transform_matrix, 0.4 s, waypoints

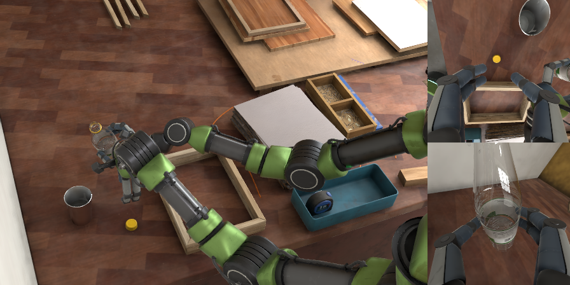R 899 -143 122, 93 -12 -34, 4 -91 40, 54, tips 0 -34 145, 12 36 146, -12 38 146. L 751 12 179, 10 -2 -99, 70 -71 8, 42, tips 0 30 145, 12 -29 147, -12 -29 147. Camera 242 817 1344, 23 -65 -72, -92 -39 6
right matrix: 0.362 0.035 0.932 0.899 0.389 -0.914 -0.116 -0.143 0.847 0.404 -0.344 0.122; gripper: 0.054; thumb: 0.000 -0.034 0.145; index: 0.012 0.036 0.146; middle: -0.012 0.038 0.146
left matrix: 0.706 0.701 0.101 0.751 0.706 -0.708 -0.018 0.012 0.059 0.083 -0.995 0.179; gripper: 0.042; thumb: 0.000 0.030 0.145; index: 0.012 -0.029 0.147; middle: -0.012 -0.029 0.147

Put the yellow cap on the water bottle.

right matrix: 0.391 0.007 0.920 0.896 0.099 -0.995 -0.034 -0.164 0.915 0.104 -0.390 0.128; gripper: 0.039; thumb: 0.000 -0.004 0.135; index: 0.012 0.011 0.140; middle: -0.012 0.013 0.141
left matrix: 0.680 0.733 0.000 0.749 0.733 -0.680 0.007 -0.003 0.005 -0.005 -1.000 0.078
